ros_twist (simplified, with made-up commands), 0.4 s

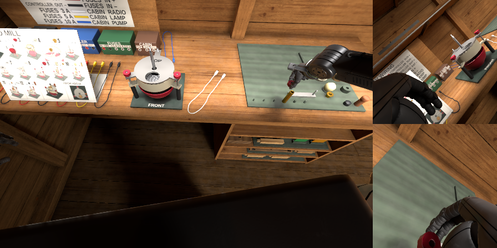R 516 -499 964, -1 0 -100, 85 -53 -1, 23, tips 13 20 104, 20 56 105, 5 56 105, -8 36 47, -19 35 43. L 341 440 1032, 37 -21 -91, -78 45 -42, 32, tips 13 -17 105, 20 -62 105, 5 -61 105, -8 -34 56, -18 -33 50. Base. Camera 118 -10 1444, 49 -7 -87, -15 -99 0

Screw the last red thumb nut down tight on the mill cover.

right_twist: {linear: {x: 0.026, y: 0.168, z: 0.019}, angular: {x: 0.01, y: -0.01, z: 0.68}}
right_gripper: {position: 0.008}
right_thumb: {thumb_x: 0.000, thumb_y: 0.000, thumb_z: 0.000}
right_index: {index_x: 0.000, index_y: 0.000, index_z: 0.000}
right_middle: {middle_x: 0.000, middle_y: 0.000, middle_z: 0.000}
right_ring: {ring_x: 0.000, ring_y: 0.000, ring_z: 0.000}
right_little: {little_x: 0.000, little_y: 0.000, little_z: 0.000}
left_twist: {linear: {x: 0.000, y: 0.001, z: 0.000}, angular: {x: 0.00, y: 0.00, z: 0.00}}
left_gripper: {position: 0.032}
left_thumb: {thumb_x: 0.000, thumb_y: 0.000, thumb_z: 0.000}
left_index: {index_x: 0.000, index_y: 0.000, index_z: 0.000}
left_middle: {middle_x: 0.000, middle_y: 0.000, middle_z: 0.000}
left_ring: {ring_x: 0.000, ring_y: 0.000, ring_z: 0.000}
left_little: {little_x: 0.000, little_y: 0.000, little_z: 0.000}
cmd_vel: {linear: {x: 0.000, y: 0.000}, angular: {z: 0.000}}
